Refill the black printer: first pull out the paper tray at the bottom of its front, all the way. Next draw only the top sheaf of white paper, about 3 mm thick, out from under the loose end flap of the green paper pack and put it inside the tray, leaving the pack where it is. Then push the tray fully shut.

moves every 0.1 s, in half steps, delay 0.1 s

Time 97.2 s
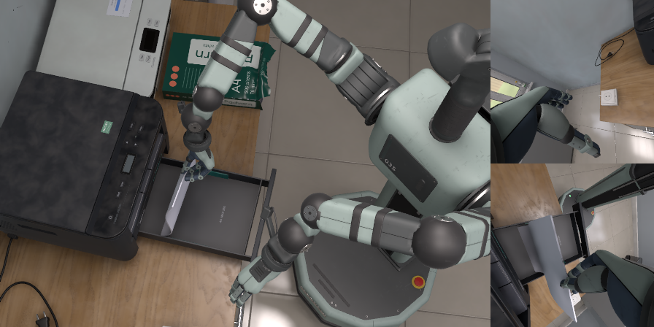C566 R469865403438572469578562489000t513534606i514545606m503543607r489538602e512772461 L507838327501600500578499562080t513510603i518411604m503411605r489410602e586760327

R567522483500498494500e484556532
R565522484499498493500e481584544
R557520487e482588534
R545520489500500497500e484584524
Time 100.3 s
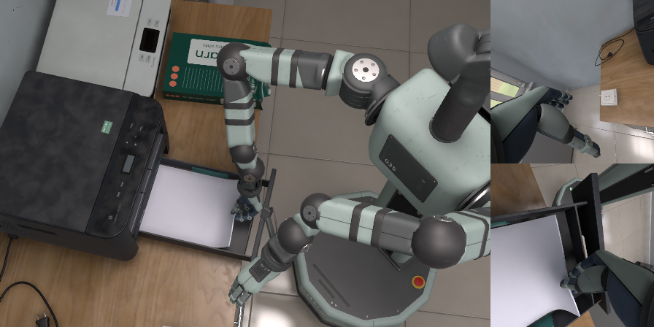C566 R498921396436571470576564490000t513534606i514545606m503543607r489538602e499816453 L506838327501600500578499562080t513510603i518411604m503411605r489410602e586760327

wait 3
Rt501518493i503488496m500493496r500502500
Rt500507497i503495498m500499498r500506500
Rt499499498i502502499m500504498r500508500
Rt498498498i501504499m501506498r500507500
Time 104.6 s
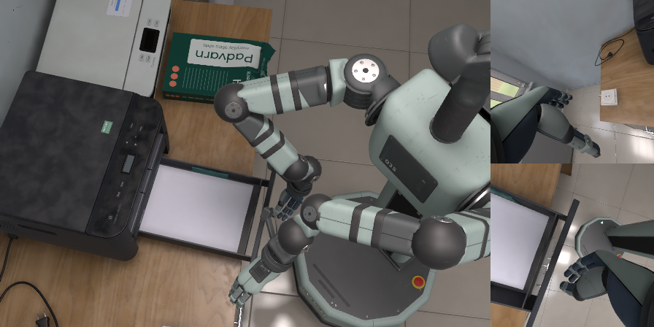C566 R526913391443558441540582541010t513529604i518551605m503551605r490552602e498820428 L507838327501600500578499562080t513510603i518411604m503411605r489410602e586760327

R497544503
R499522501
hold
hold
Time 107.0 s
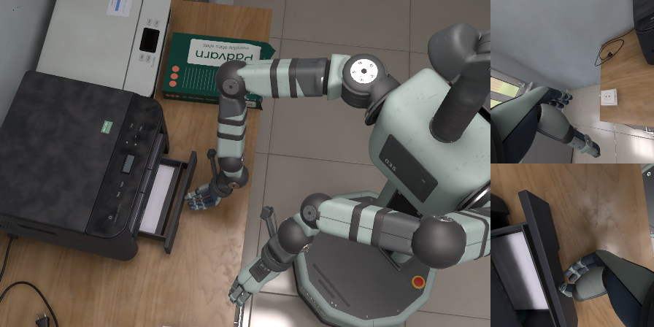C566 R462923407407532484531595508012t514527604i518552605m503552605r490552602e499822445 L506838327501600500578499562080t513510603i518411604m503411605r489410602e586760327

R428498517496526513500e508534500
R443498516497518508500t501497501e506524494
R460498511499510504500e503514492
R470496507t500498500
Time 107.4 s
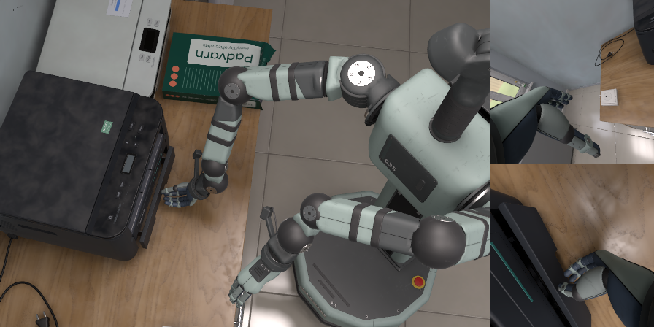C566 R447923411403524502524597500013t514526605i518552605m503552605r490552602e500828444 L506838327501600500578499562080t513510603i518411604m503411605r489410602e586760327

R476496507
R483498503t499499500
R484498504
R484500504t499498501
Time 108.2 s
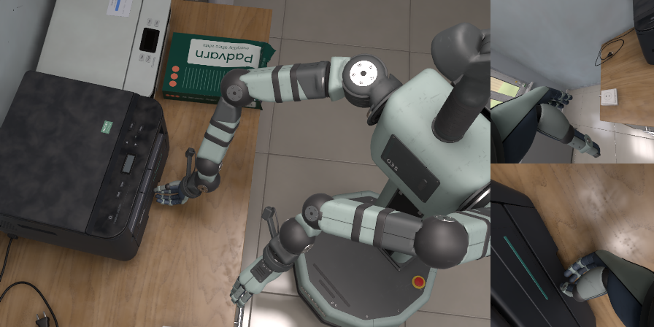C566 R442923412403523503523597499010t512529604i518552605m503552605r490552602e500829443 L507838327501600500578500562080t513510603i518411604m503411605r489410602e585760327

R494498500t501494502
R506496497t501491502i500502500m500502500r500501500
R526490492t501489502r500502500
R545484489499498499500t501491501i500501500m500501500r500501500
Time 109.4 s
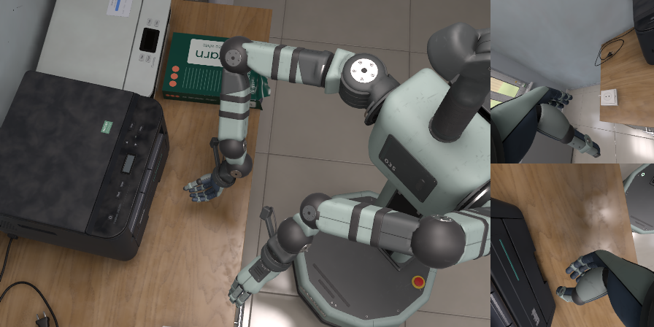C566 R468909408407532481532595507029t513519605i518561606m503560605r490561602e501818459 L506838327501600500578499562080t513510603i518411604m503411605r489410602e586760327

R518486496500494497500t500488500i500511500m500511500r500511500
R507494499t500489500i500510500m500510500r500510500
Rt500493500
hold
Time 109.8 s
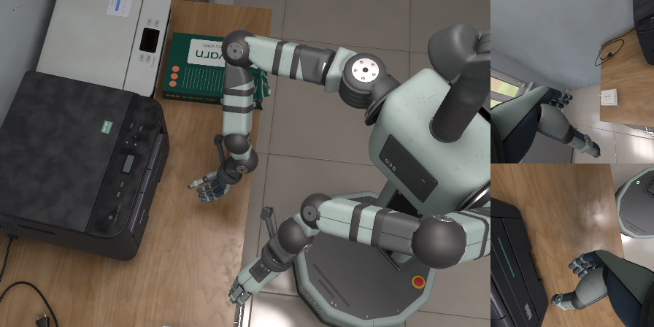C566 R471906408409534477533594508056t513505605i518574606m503574605r490574602e502816462 L506838327501600500578499562080t513510603i518411604m503411605r489410602e586760327

hold
hold
hold
hold
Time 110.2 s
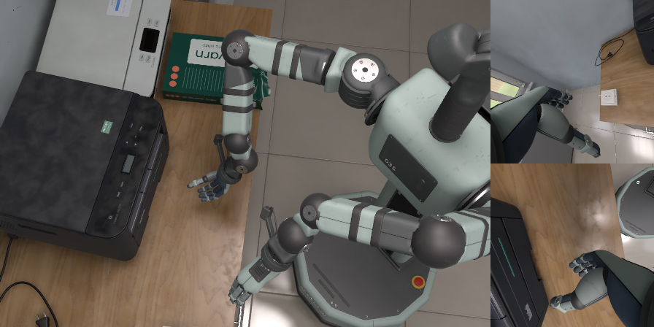C566 R471906408409534477533594508060t513503605i518576606m503576605r490576602e502816462 L506838327501600500579499562080t513510603i518411604m503411605r489410602e586760327

hold
hold
hold
hold
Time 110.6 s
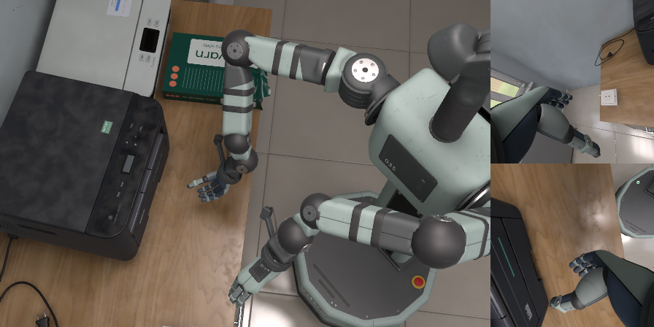C566 R471906408409534477533594508060t513503605i518576606m503576605r490576602e502816462 L506838327501600500578499562080t513510603i518411604m503411605r489410602e586760327

done
